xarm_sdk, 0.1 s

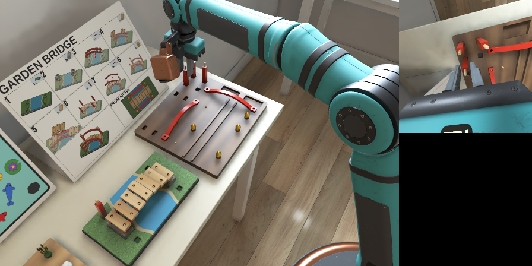R 758 -425 78, 0 0 -100, -98 19 0, 23. Camera 427 311 786, 22 -58 -79, -94 -35 -1
arm.set_servo_cartesian([757.6, -424.6, 77.8, -179.8, 0.2, -101.2])
arm.set_gripper_position(178)

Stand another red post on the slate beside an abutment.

arm.set_servo_cartesian([757.3, -424.9, 77.1, -179.8, 0.3, -101.2])
arm.set_gripper_position(0)
